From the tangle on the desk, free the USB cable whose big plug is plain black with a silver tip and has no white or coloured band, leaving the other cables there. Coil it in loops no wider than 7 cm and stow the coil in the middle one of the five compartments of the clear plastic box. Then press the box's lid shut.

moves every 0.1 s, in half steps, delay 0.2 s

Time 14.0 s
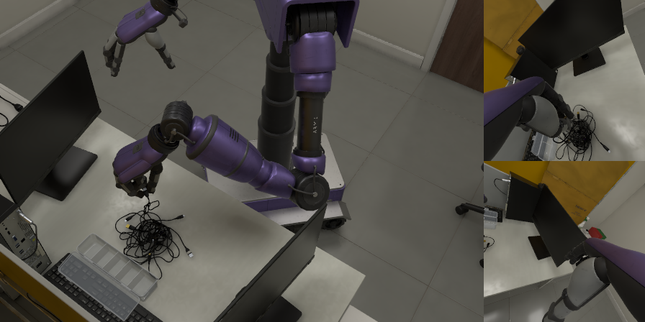C551 R418798602500600500401500483168t526482716i537682718m507683719r478684713l451681680e406709718 L429830494508599491600492503000t526433718i541412719m511401720r483425598l461427589e559817484

L502484499
L502494499
hold
L503498501
R504502495t500505501i500495501m500495500r500495500l500497502 L503496501
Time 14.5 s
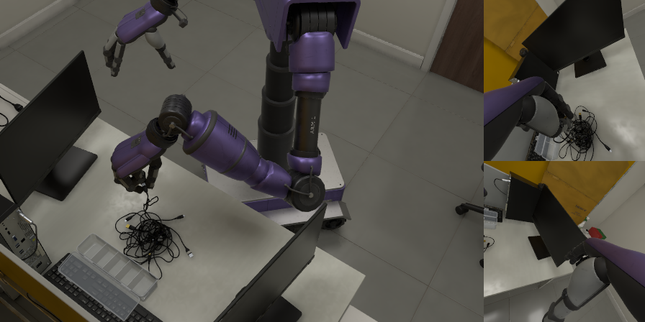C551 R418798602500600500401500483168t526482716i537682718m507683719r478684713l451681680e406709718 L429826494509599492600491503000t526433718i541412719m511401720r483425598l461427589e556816483

R509512479497500502500 L504488500500498504500
R512526459495500503500t500505501i500493501m500495500r500495500 L504480500499498507500
R514540439493498504500t500507500i500495500m500495500r500495500l500499501 L507478501499498510500
R517546424490498506500i500495500m500495500r500495500e511542446 L504478500499498510500
R519552419488500507500t500505500i500496500m500495500r500495500l500497501e513544445 L504480500500498509500e488508511
R519550419486500508500t500506500i500496500m500495500r500495500l500495502e513548449 L504480500499498507500
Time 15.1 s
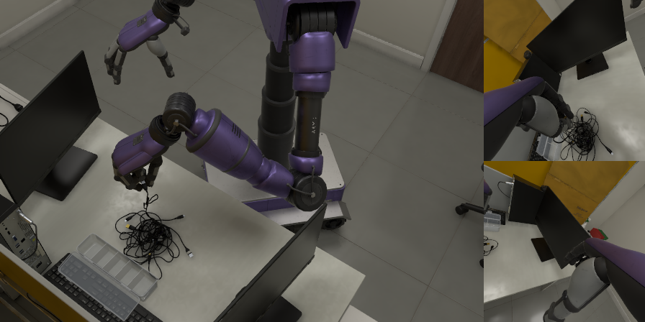C551 R420807590498600496402498482155t526492718i537672720m507675719r478675713l451676683e408716708 L429821494503600491600498505000t526433718i541412719m511401720r483425598l461427589e559816484

R521554422486498508500t500506500i500496500m500495500r500495500l500494503e514562455 L505482502499498507500
R517548424486498508500t500506500i500496500m500495500r500495500l500493503e517592465 L503478501499498507500
R517550428485498506500t500506500i500496500m500495500r500495500l499494503e518594471 L505480502499500507500
R514554430483500507500t500506500i500496500m500495500r500495500l500497501e522592474 L505482502499500507500
R509558433483500507500t500506500i500496500m500495500r500495500l500498501e523600485 L505482502499498507500
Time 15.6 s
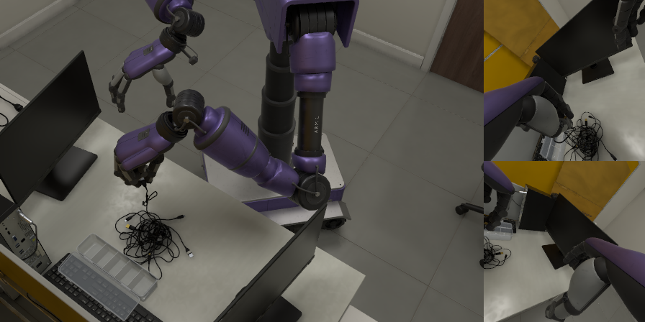C551 R423819570494599488402492482141t527500718i537666720m507668719r478668713l452665688e413732692 L429817494496600491600505507000t526432718i541412719m511401720r483425598l461427589e562818486

R507562439483498507500t500505500i500496500m500495500r500495500l500494502e524590486 L504480500499498507500
R504566445484498509500t500505500i500496500m500495500r500495500 L504482500499498507500
R501568449482500508500t500505500i500496500m500495500r500495500l500496501 L503482501499498507500
R499570453482500508500t500505500i500496500m500495500r500495500l500495500e529590502 L505486502498498505500
R498572455483498507500t500505500i500496500m500495500r500495500e538620515 L504492500499500503500
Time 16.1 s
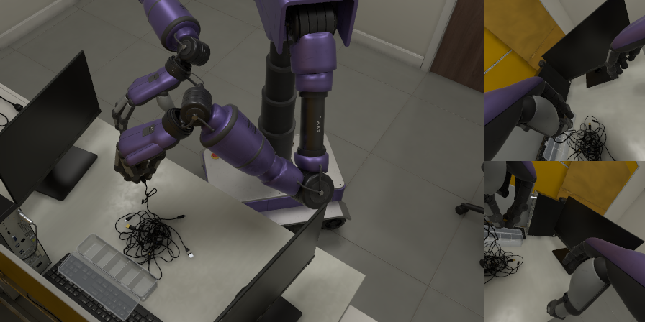C551 R424836553489597478403485481126t527508717i537660720m507660719r478660713l452655691e421751684 L430812494489599490599512508000t527432718i541412719m511401720r483425598l461427589e564820488

R497574458483498507500t500505500i500496500m500495500r500495500l500496500e546622516 L503496501
R495574459482500508500t500505500i500496500m500495500r500495500l500496500e550614516
R495568459482500508500t500504500i500496500m500495500r500495500l500496500e556610514
R500552470485500506500t500504500i500496500m500495500r500495500l500496500e553596516 Lt500487496m500509496
R499534482488500507500t500504500i500496500m500495500r500495500l500496500e544576517
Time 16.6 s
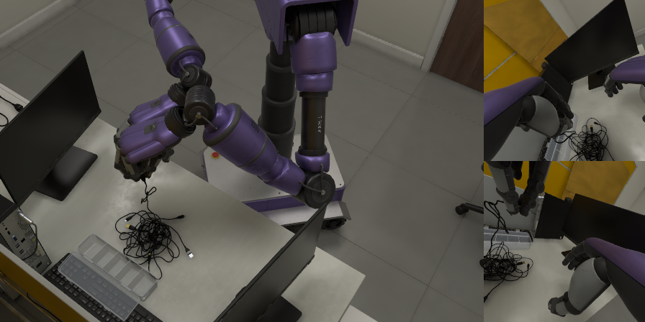C551 R422857538484593467404478482110t527516717i536653720m507651719r478652713l452647691e433779684 L430811494487599490599514508000t527432718i541412719m511401720r483425598l461427589e565820488

R500516491t500504500i500496500m500495500r500495500l500496500e527546515
Rt500504500i500496500m500495500r500495500l500496500
Rt500504500i500496500m500495500r500495500l500496500
Rt500504500i500495500m500495500r500495500l500496500
Rt500504500i500495500m500495500r500495500l500496500
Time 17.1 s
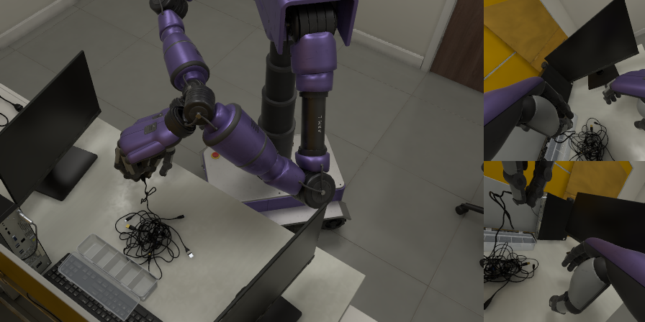C551 R421862535482591463405474483098t527521717i536647720m507644719r479644713l452642691e439789686 L430811494487599490599514508000t526433718i541412719m511400720r483425598l461427589e565820488

Rt500504500i500495500m500495500r500495500l500496500
Rt499504500i500495500m500495500r500495500l500496500
R503496501t499504500i500495500m500495500r500495500l500496500
Rt500504500i500495500m500495500r500495500l500496500
Rt500504500i500495500m500495500r500495500l500496500
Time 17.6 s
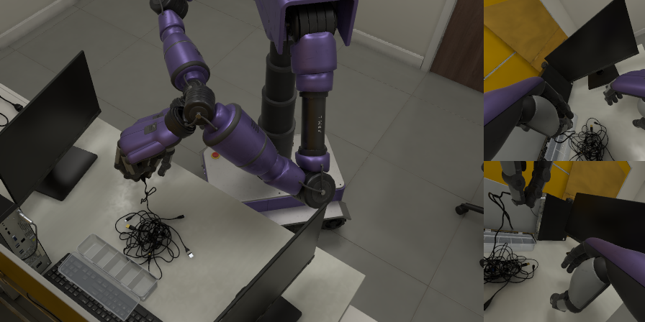C551 R421862535482591462405474483084t526527717i536639720m507636719r479636713l452635691e439789686 L430811494487599490599514508000t526433718i541412719m511401720r483425598l461427589e565820488

R503498501t500504500i500495500m500495500r499495500l500496500
Rt500504500i500495500m500495500r499495500l500496500 L503498501
Rt500504500i501494500m500495500r500495500l500496500
Rt500504500i501494500m500495500r500495500l500496500
Rt500504500i500494500m500495500r500495500l500495500
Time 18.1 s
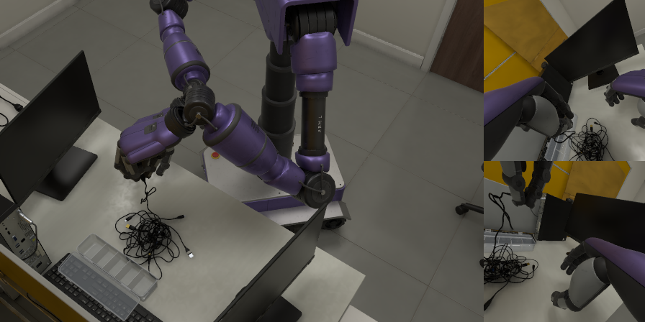C551 R421861535482591462405474483069t526534717i536630720m507627719r478628713l452628691e439789686 L430811494487599490599514508000t526433718i541412719m511401720r483425598l461427589e565820488

Rt500504500i500494500m500495500r500495500l500495500
Rt500504500i500494500m499495500r500495500l500495500
Rt500504500i500494500m499495500r500495500l500495500
Rt500504500i500494500m500495500r500495500l500495500
Rt500504500i500494500m500495500r500495500l500495500
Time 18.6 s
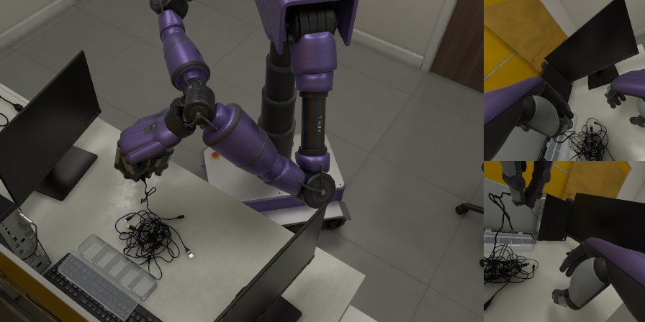C551 R421861535482591462405474483054t527540718i537621720m507619719r478620713l452620691e439789686 L430811494487599490599514508000t526433718i541412719m511400720r483425598l461427589e565820488

Rt500505500i500494500m500495500r500495500l500494500
Rt500505500i500494500m500495500r500495500l500494500
Rt500505500i500494500m500495500r500495500l500494500
Rt499505500i500494500m500495500r500495500l500494500
Rt499505500i500494500m500495500r500495500l500494500
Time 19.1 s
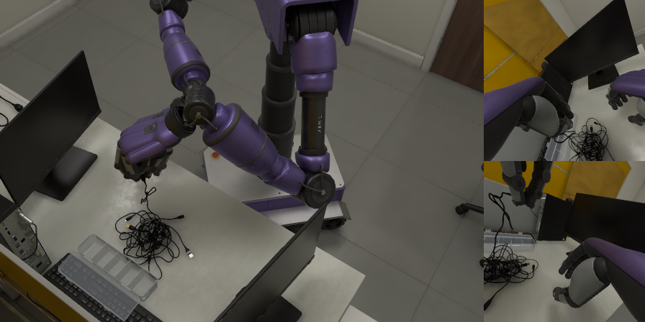C551 R421861535482591462405474483040t527546718i537612720m507612719r478612713l452612691e439789686 L430811494487599490599514508000t526433718i541412719m511400720r483425598l461427589e565820488

Rt500505500i500494500m500495500r500495500l500494500
Rt500505500i500494500m500495500r500495500l500494500
Rt500505500i500494500m500495500r500495500l501494500
Rt500505500i500494500m500495500r500495500l501494500
Rt500505500i500494500m500495500r500495500l500494500
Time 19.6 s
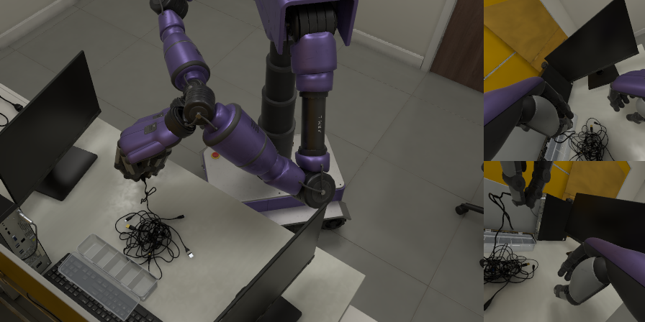C551 R421861535482591462405474483022t526554718i537602720m507603719r478604713l451602691e439789686 L430811494487599490599514508000t526433718i541412719m511401720r483425598l461427589e565820488

Rt500505500i500493500m500495500r500495500
Rt500505500i500493499m500495500r500495500
Rt500505500m500495500r500495500
Rt500505500m500495500r500495500
Rt500506500m500496500
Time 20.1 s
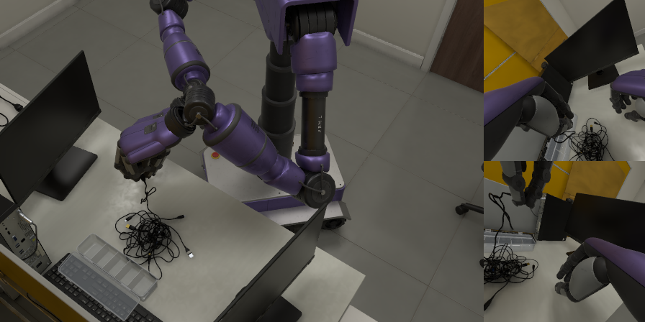C551 R421861535482591462405474483005t527562718i537592719m507595719r478596713l451596691e439789686 L430811494487599490599514508000t526433718i541412719m511400720r483425598l461427589e565820488

Rt500506500 L503494501499500503500
Rt499506500 L504484500499500507500
Rt499505500 L507476501499500510500
Rt500506498i500497499m500498499 L507474501498500513500
Rt501514495i499492497m500496498 L505476502498500513500
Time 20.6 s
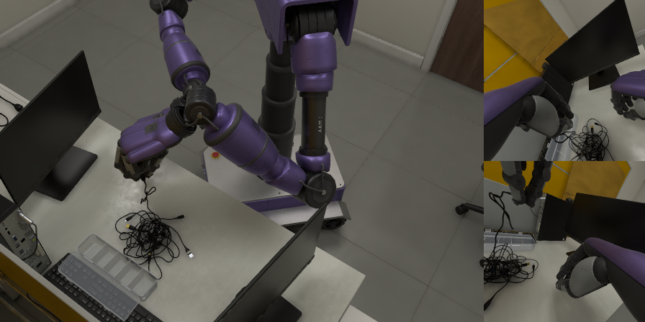C551 R421861535482591462405474483000t526569718i537591719m507592719r478592713l451596691e439789686 L430809494484598490598517508000t526433718i541412719m511401720r483425598l461427589e567821489

Rt502518493i499490496m500495497 L505478502500500512500
Rt501510497i499493498m500498499 L505476502499500510500
Rt500501500i500498500m500501501 L505476502499500510500
Rt500499500i500499500m500502501 L504476500499500510500
L506476499500500512500
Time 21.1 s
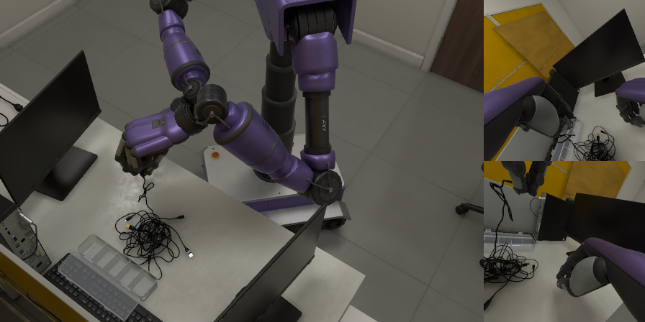C551 R421861535482591462405474483000t526573717i537592719m507588718r478592713l451596691e439789686 L430802494473596489596527508000t526433718i541412719m511401720r483425598l461427589e572823493

L507482501500500509500
Lt499487496i499504499m500510496
L501498502
Ri500498499
hold
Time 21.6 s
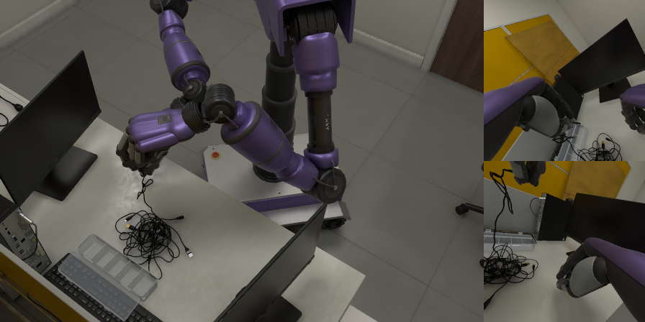C551 R421861535482591462405474483000t526571717i537592720m507590719r478592713l451596691e439789686 L430798494467594489594534508000t526433718i541412719m511400720r483425598l461427589e574824496

hold
hold
R488504484502496503500t501502500e512510493
R473510467503492510500e526522485
R460516453504490516500e537530477
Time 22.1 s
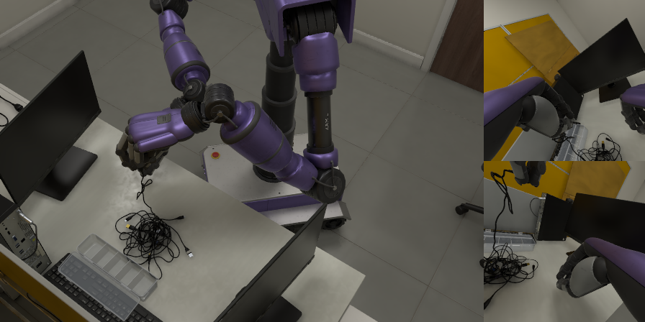C551 R420862534481591462405473482000t526571717i537591719m507590719r478592713l451596691e440790685 L430798494467594489594534508000t526433718i541412719m512400720r483425598l461427589e574824495

R455520447504488519500e545534475 L503498498498500501500
R454518446505486520500t501502499e551534472
R457516451502488520500e549530473
R469512465498492517500
R478508478496494514500e508492482
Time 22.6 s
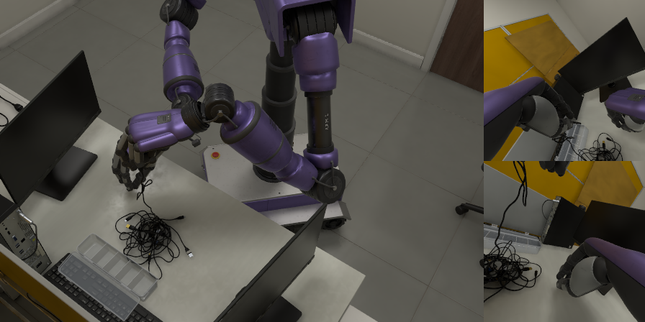C551 R408867520474591467413463468000t526571717i537591719m507590719r478592713l451596691e452796677 L430798494467594488594534508000t526433718i541412719m512400720r483425598l461427589e574824495

R490502490e499488489
Re498494497
hold
L503498501
R499498498498500501500
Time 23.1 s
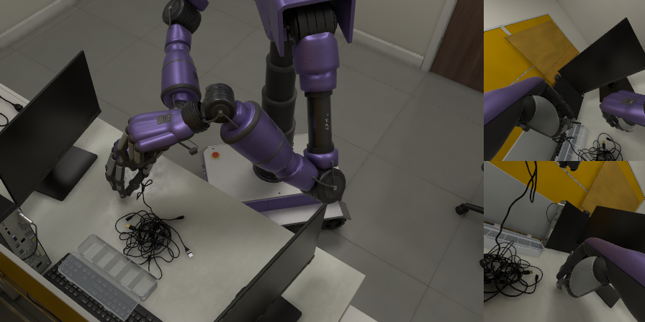C551 R404868517469589465416458467000t526571717i537591719m507590719r478592713l451596691e452795675 L430798494467594488594534508000t526433718i541412719m512400720r483425598l461427589e574824495

R492498491494492506500e506510506
R484496484490484510500e507520517
R477498479485478515500e500516521
R474496473482474517500e500514521 Lt500487496m499511495
R471496473482472517500e507518517
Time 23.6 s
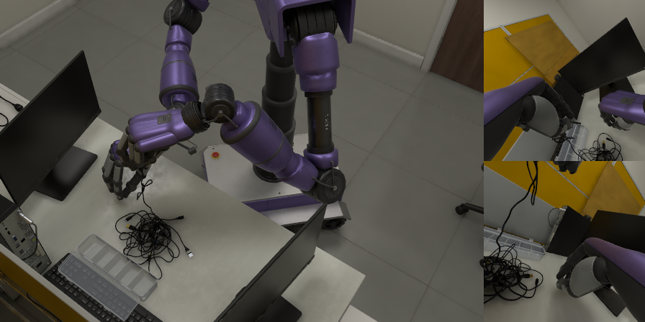C551 R400868512467583456424449460000t526571717i537591719m507590719r478592713l451596691e453798678 L430798494467594488594534507000t526433718i541412719m512400720r483425598l461427589e574824495

R473496476482474517500
R480496484485480515500
R489498488487486510500
R496496493491492505500
hold
